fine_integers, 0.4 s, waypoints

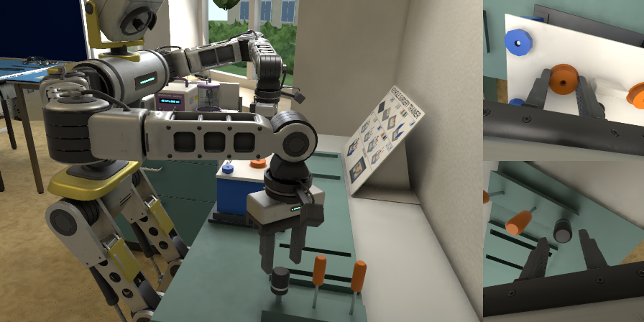R 528 -379 131, 0 0 -100, -74 -67 0, 44. L 419 72 160, 0 0 -100, 4 -100 0, 37. Base. Camera 567 -849 496, -21 90 -39, 97 24 2
52799,-37867,13139,-28662,12795,-33,4386,41949,7179,16017,31395,612,54,3659,0,0,0

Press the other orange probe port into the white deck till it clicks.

52802,-37738,10982,-28663,12793,-35,4386,41958,7166,16116,31394,612,52,5159,-4,10,2
